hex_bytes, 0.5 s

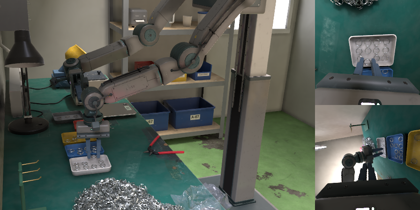R -275 462 1344, 32 34 -89, -2 94 35, 4. L -203 617 1189, 0 100 0, -98 0 -18, 22. Camera 657, 1 33 94, 100 -4 0

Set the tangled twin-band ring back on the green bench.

800800800800800800FFF7FF8148C4800800800DA8
